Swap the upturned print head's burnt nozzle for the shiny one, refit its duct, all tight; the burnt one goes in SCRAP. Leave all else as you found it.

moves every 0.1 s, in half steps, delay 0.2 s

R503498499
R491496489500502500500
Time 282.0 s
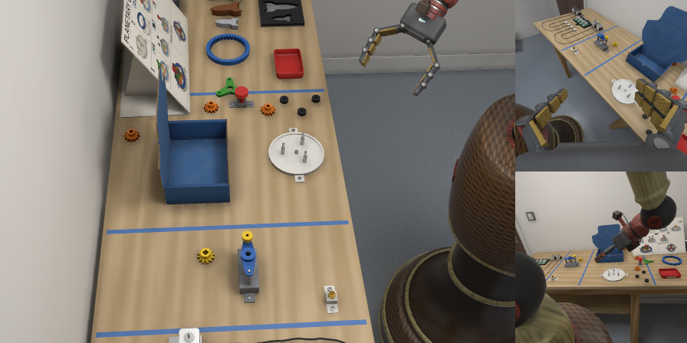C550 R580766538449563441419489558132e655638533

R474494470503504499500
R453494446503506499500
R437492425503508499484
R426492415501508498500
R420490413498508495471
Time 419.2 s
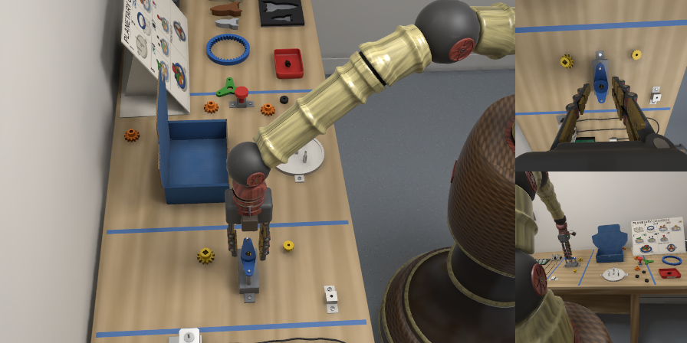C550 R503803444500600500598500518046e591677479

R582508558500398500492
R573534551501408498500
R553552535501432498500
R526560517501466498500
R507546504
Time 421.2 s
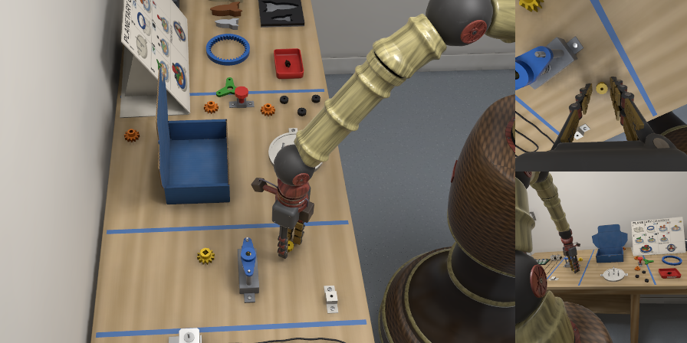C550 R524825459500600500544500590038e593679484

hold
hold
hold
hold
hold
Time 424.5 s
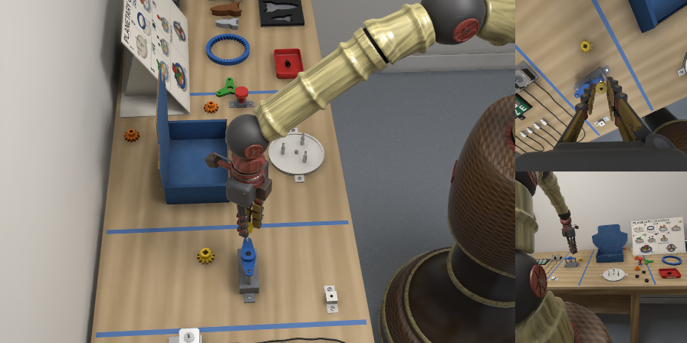C550 R501797453500600500544500590023e589678483

R500498500
hold
R502496501
hold
hold
R504512501499496502500
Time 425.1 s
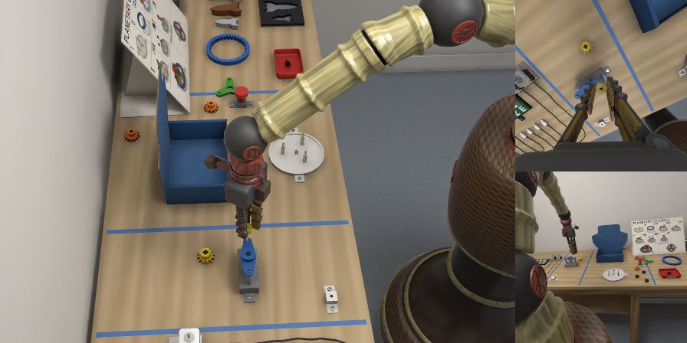C550 R500798453500600500544500590023e589678483

R505526504499490502500
R505526504500478500500
R501510503500470500500
R502502501500464500500
R504502501499464502500
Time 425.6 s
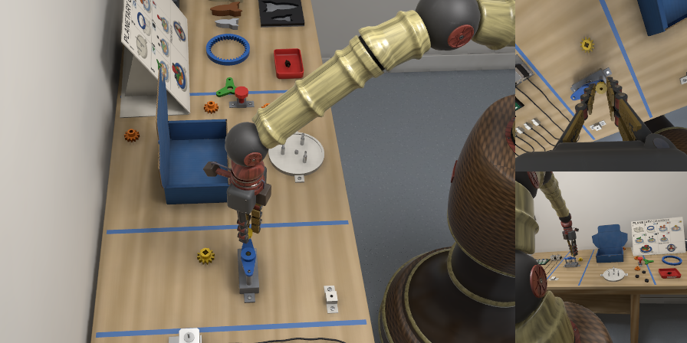C550 R500803453500600500532500595023e587681482

R504504501500464500500
R504508501500464500500
R504510501500464500500
R504512501500468500500
R506514502500480500500
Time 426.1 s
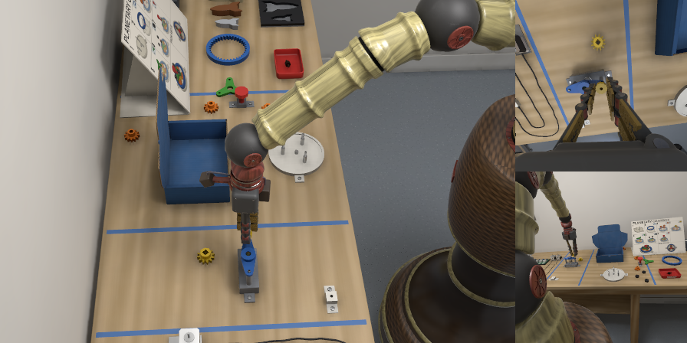C550 R500803453500600500503500600023e587681482

hold
R506514502500498500500
hold
R506512502500502500500
R506504502500520500500
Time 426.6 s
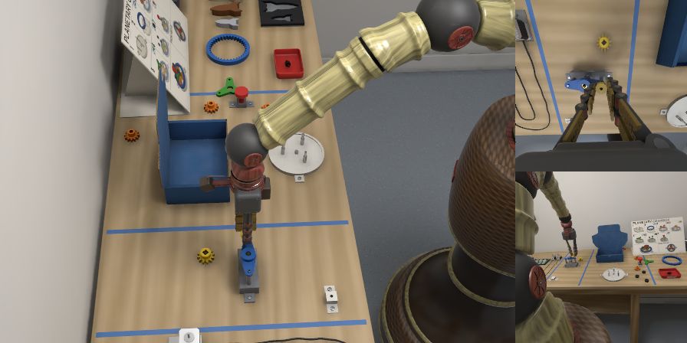C550 R500803453500600500491500600023e587681482

R506496502500540500500
R506486502500552500500
R506476502500556500500
R506468502500554500500
R506472502500548500500
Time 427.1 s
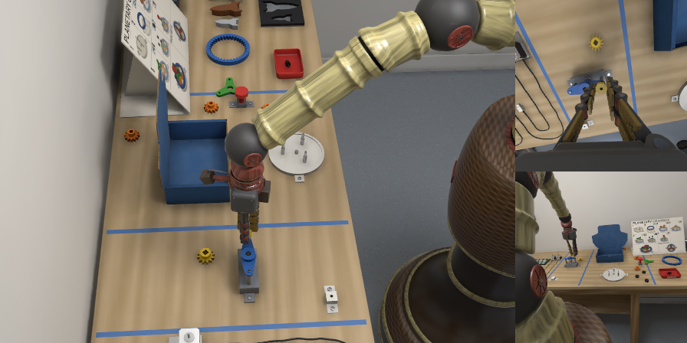C550 R500802453500600500518500598023e588680482

R503482503500530500500
hold
hold
hold
hold
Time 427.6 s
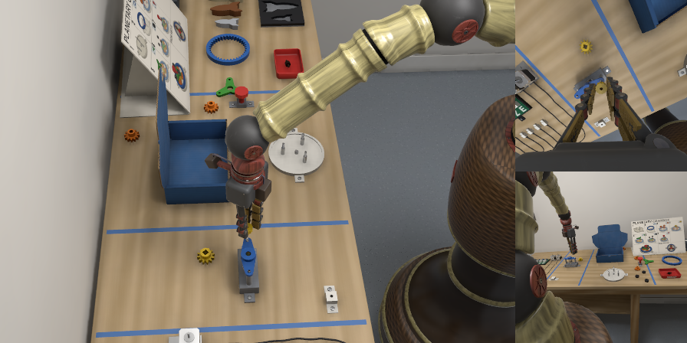C550 R500798453500600500545500589023e589678483

hold
R504494501
R506492502
hold
hold
hold
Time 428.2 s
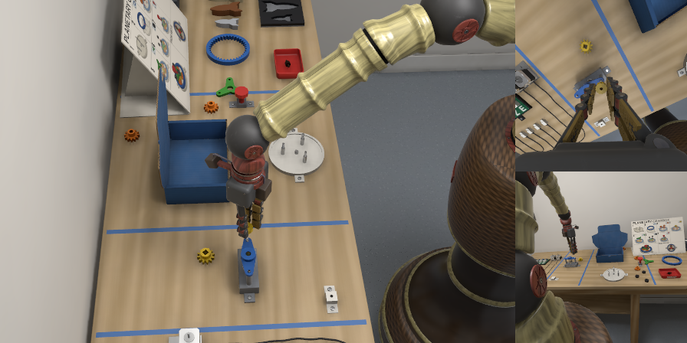C550 R501798453500600500544500590023e589677483

hold
R502512501500496500500
R502528501500492500500
R502528501500480500500
R502510501499468502500
R504500501499464502500
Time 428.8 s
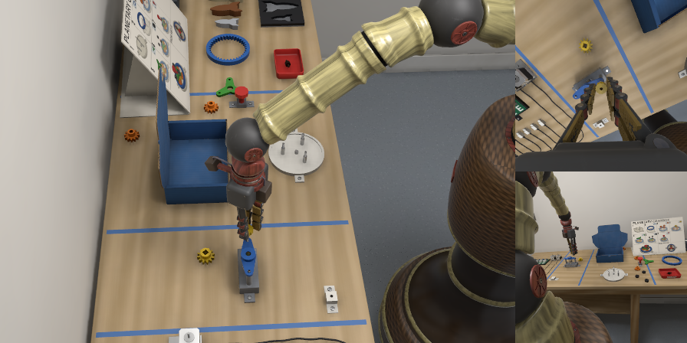C550 R501802453500600500541500591023e588680482

R506502502500464500500
R504504501500464500500
R502504501500464500500
R502504501500464500500
R502502501500468500500
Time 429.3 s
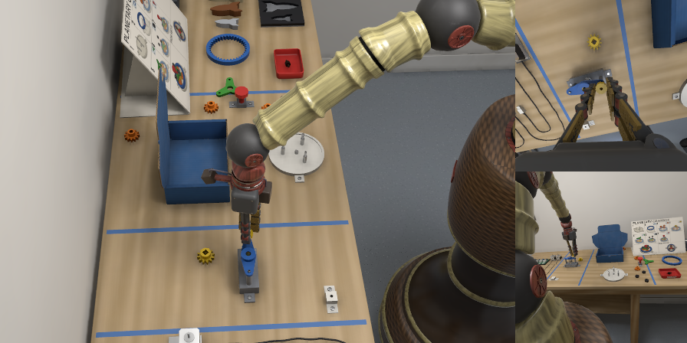C550 R501804453500600500510500600023e587681482

R502500501499480502500
hold
hold
R501500503498540499500
R499500502500586500500
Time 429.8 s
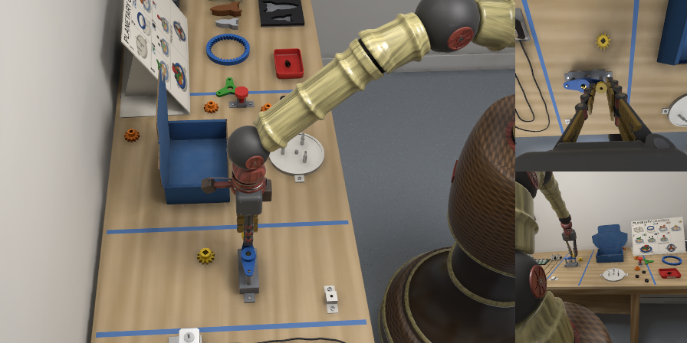C550 R501805453500600500492500600023e587681482

R499500502500608500500
R501500503500610500500
R501500503500612500500
R501500503500612500500
R501500503500612500500
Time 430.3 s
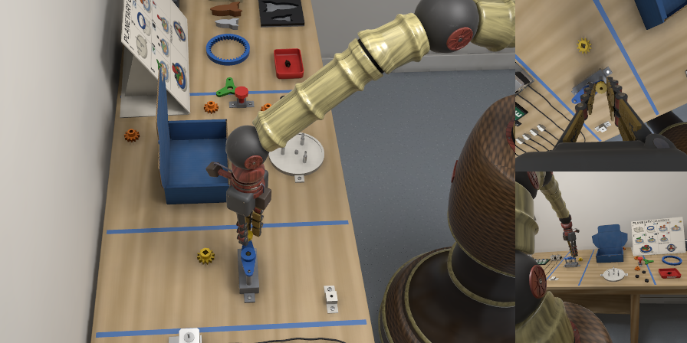C550 R501805453500600500562500578023e587681482

R501500503500612500500
R503500503500612500500
R503500503500612500500
R503500503500612500500
R503500503501612498500
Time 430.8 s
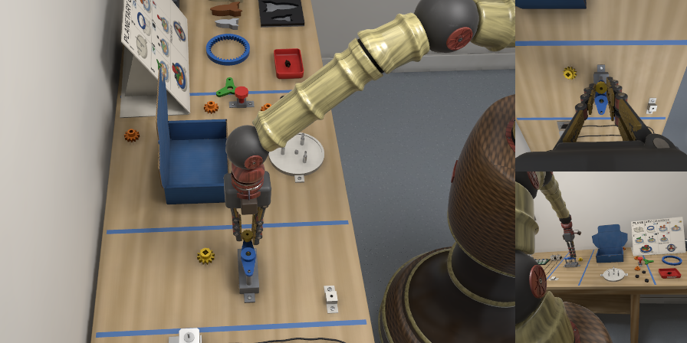C550 R500805453500600500600500492023e587681482

R504500501501612498500
R504500501500612500500
R504500501500610500500
R504500501500610500500
R504500501500612500500
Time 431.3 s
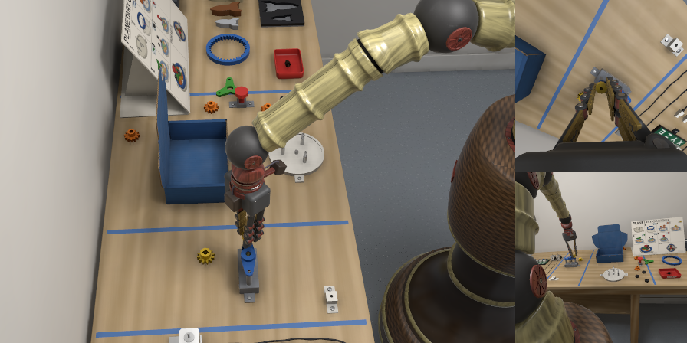C550 R500805453500600500549500413023e587681482

R504500501500612500500
R504500499500612500500
R504500499500612500500
R504500499500612500500
R503500499500612500500
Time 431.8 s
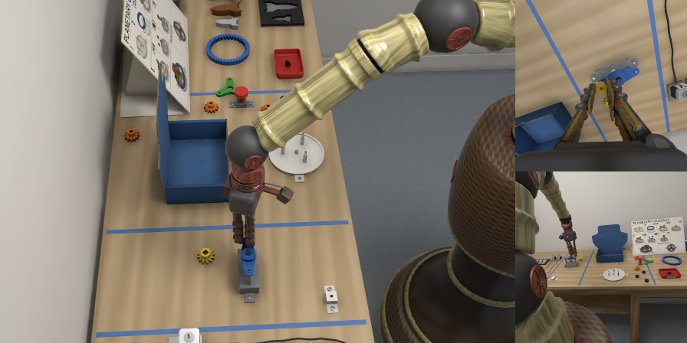C550 R500805453500600500456500410023e587681482

R503500499500612500500
R503500499500612500500
R503500499500612500500
R503500499500612500500
R501500498500612500500
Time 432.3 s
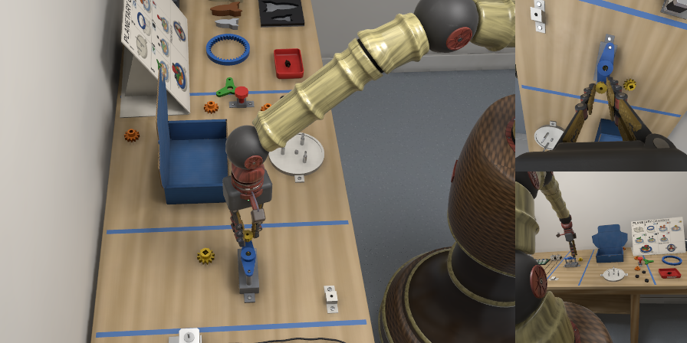C550 R501805453500600500401500486023e587682482

R501500498500610500500
R501500498500610500500
R501498498500604500500
R500494500499570502500
R500490500
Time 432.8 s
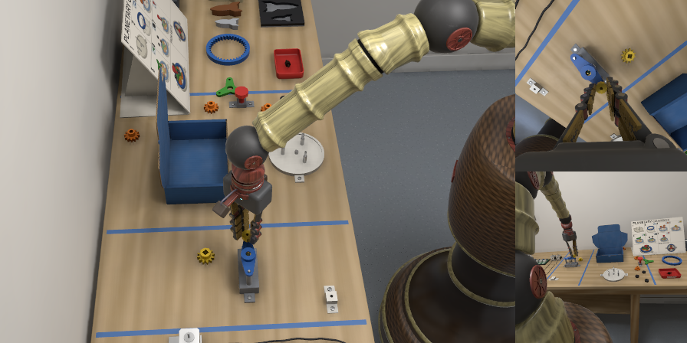C550 R501805453500600500426500567023e587682482

hold
hold
R500490500499502502510
hold
hold
hold
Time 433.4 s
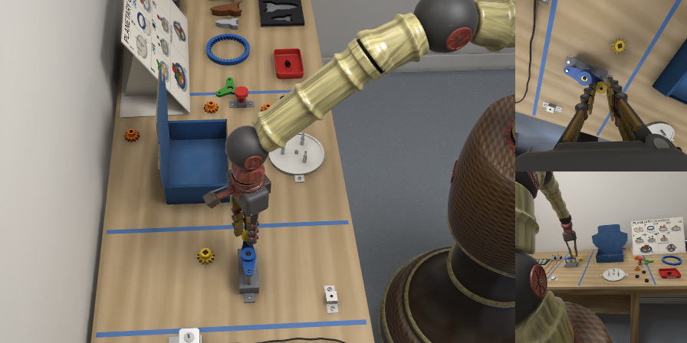C550 R501805453500600500449500586023e587681482

hold
hold
hold
hold
R504498501500476500500
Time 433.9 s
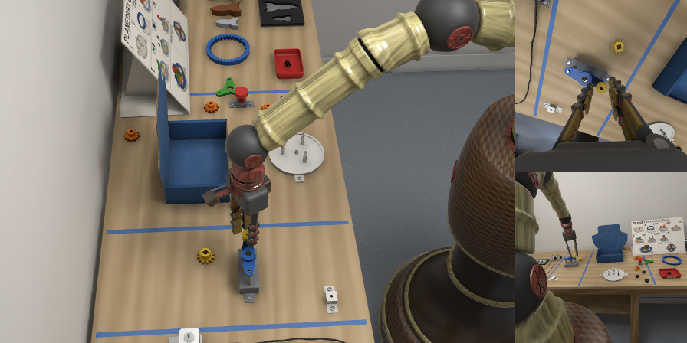C550 R500804453500600500449500586033e587681482

R504498501500432500500
R504500501500398500500
R504500501500388500500
R504498501500386500500
R504496501498386499500
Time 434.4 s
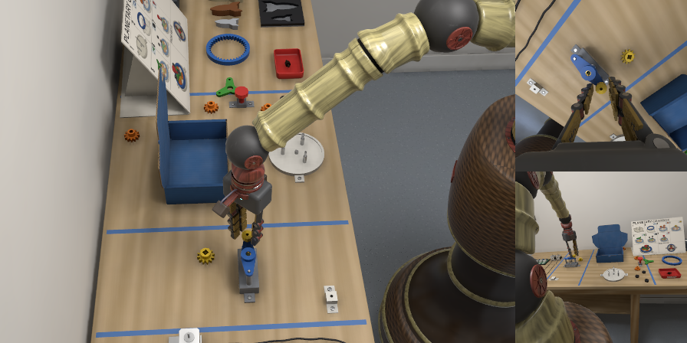C550 R501805453500600500409500542033e587681482

R503496503498386499500
R503496503500386500500
R501496503499384502500
R502496501499384502500
R504496501500386500500
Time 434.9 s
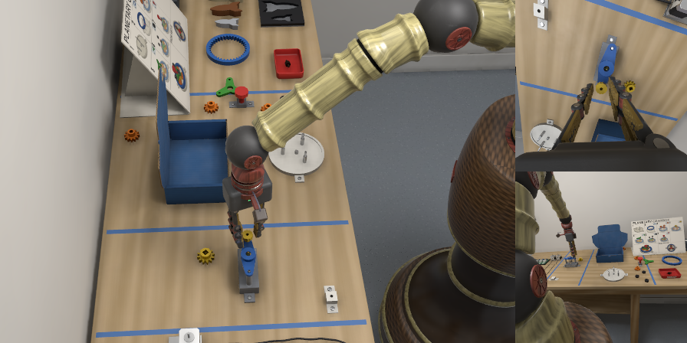C550 R501805453500600500412500453033e587681482

R504496501500386500500
R501496503500386500500
R501496503500386500500
R502496501500386500500
R502496501500386500500
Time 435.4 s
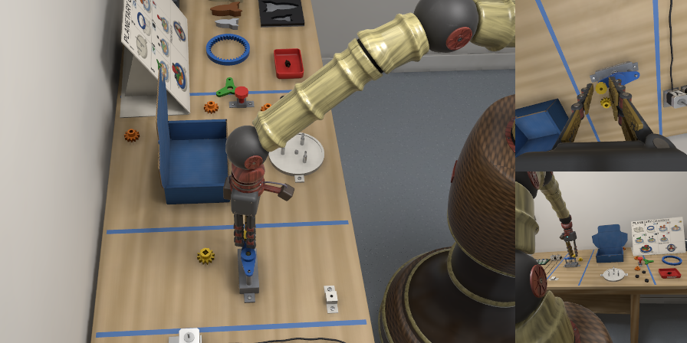C550 R500805453500600500494500400033e587681482

R502494501500386500500
R502494501500384500500
R502496501497384501500
R504496501497386501500
R504496501500386500500
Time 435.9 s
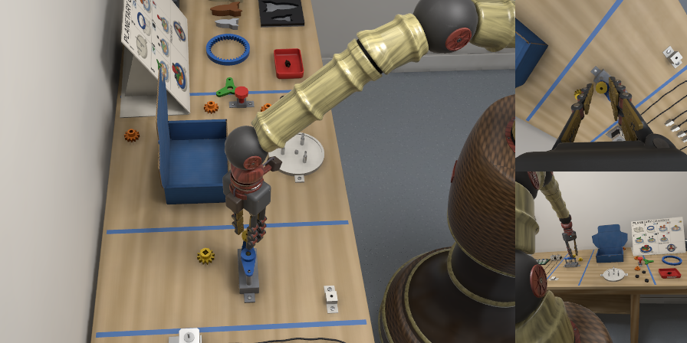C550 R500805453500600500588500452033e587682482

R502496501500386500500
R502498501500386500500
R502496501499386502500
R504494501499386502500
R504494501500386500500
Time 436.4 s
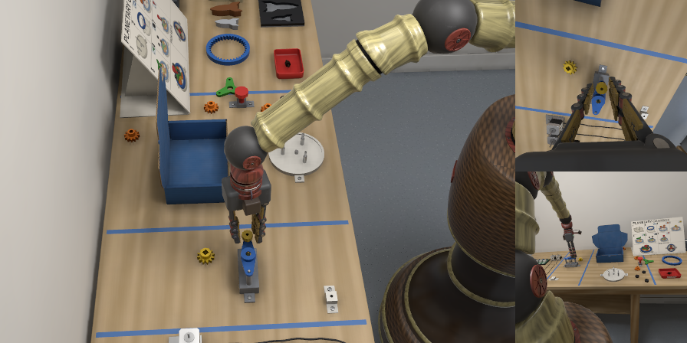C550 R500805453500600500587500549033e587682482

R504496501500384500500
R503496499500384500500
R504496501498402499481
R504496501498434499500
R503496503499464502500
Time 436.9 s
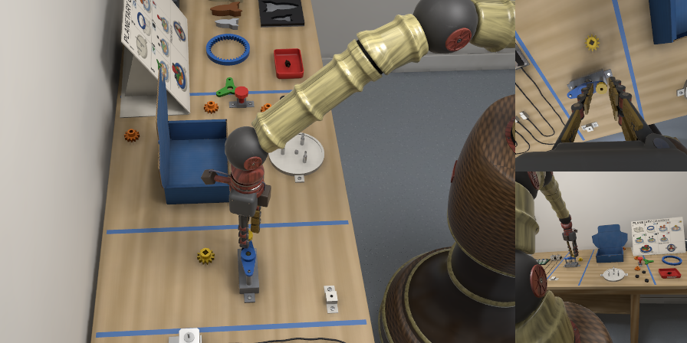C550 R500805453500600500506500600033e587682482

hold
hold
hold
hold
hold
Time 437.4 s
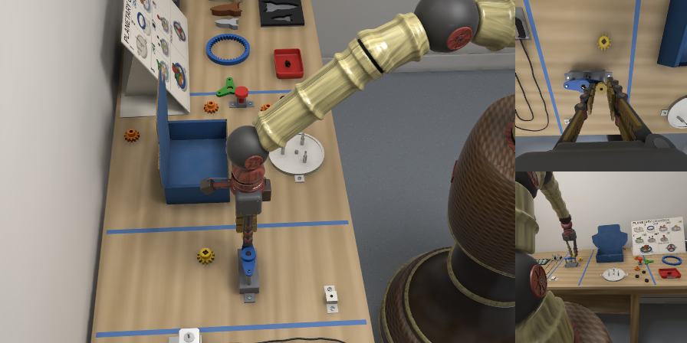C550 R500805453500600500491500600023e587681482

hold
hold
hold
R502498501
hold
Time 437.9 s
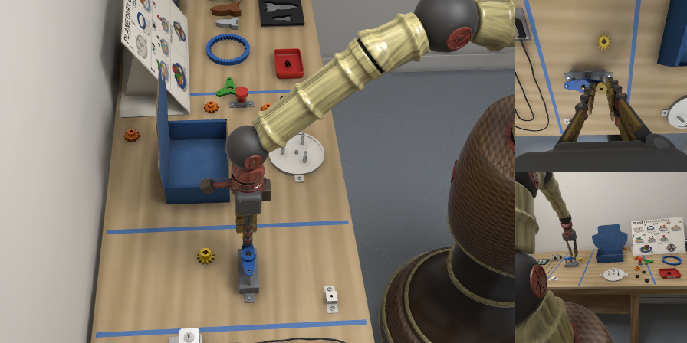C550 R500805453500600500491500600023e587681482

hold
R502498501500544500500
R502498501500590500500
R502498501500614500500
R502498501500616500500
R502498501500616500500
R502498501501616498500
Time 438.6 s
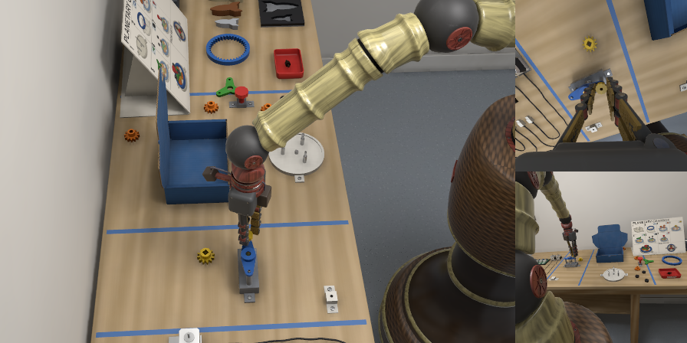C550 R500805453500600500540500592023e587681482

R502498501501616498500
R503498499500616500500
R503498499500616500500
R503498499500616500500
R500498500500616500500
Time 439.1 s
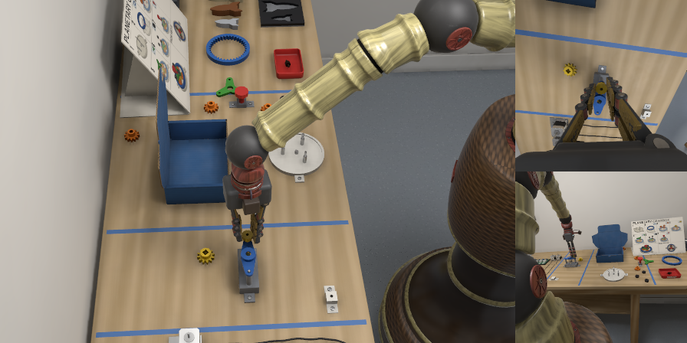C550 R500805453500600500600500504023e587682482

R500498500500616500500
R500498500500616500500
R500498500499616502500
R500498500499616502500
R500498500499616502500
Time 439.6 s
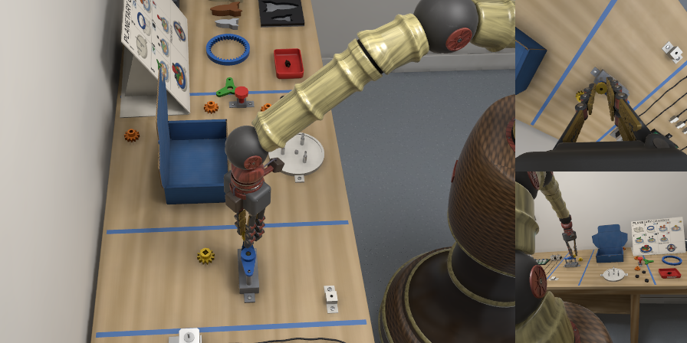C550 R501805453500600500556500417023e587682482

R500498500499618502500
R500498500500618500500
R500498500500616500500
R500498500502616501500
R500498500502616501500
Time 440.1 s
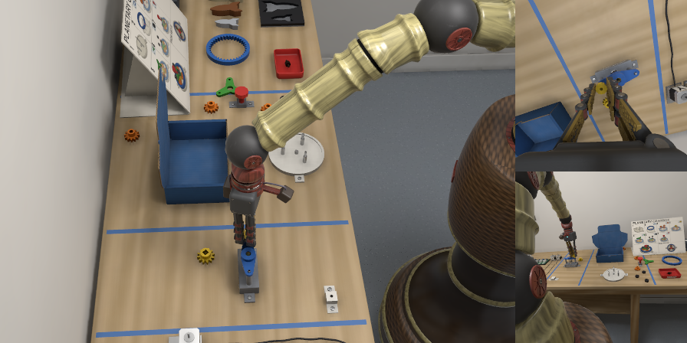C550 R501805453501600500458500409023e587682482

R500498500502616501500
R502498501502616501500
R502498501502616501500
R502498501500616500500
R502498501500616500500
